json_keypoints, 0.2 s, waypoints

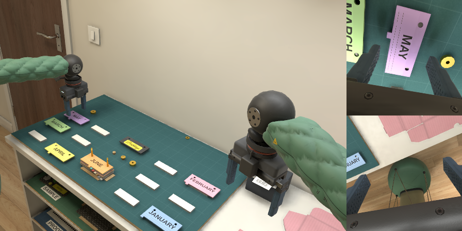R 651 -85 1091, 0 0 -100, 0 -100 0, 110. L 655 835 864, 0 0 -100, 98 20 0, 70. Camera 144 -369 1606, 58 64 -51, 77 -64 6
{"right": {"points": [651.0, -85.1, 1210.6, 650.8, -20.4, 1090.5, 650.8, -150.4, 1090.7]}, "left": {"points": [655.5, 835.3, 983.6, 699.2, 844.0, 863.4, 611.1, 825.6, 863.7]}}

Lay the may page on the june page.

{"right": {"points": [651.0, -84.9, 1210.5, 650.8, -20.3, 1090.3, 650.8, -150.3, 1090.7]}, "left": {"points": [655.0, 835.0, 970.3, 698.8, 844.0, 850.2, 610.7, 825.5, 850.4]}}
